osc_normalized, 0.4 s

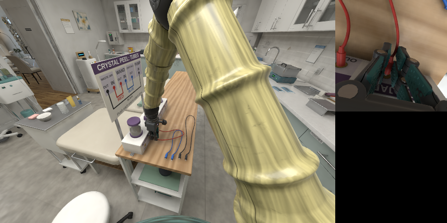R 664 -17 52, 0 -1 -100, -90 43 0, 12. Base. Camera 137 -16 622, 81 -14 -57, -17 -99 0

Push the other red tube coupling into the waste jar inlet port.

[0.024, 0.052, 0.001, 0.001, 0.005, 0.011, 1.00, 0.000, 0.000, -0.001]
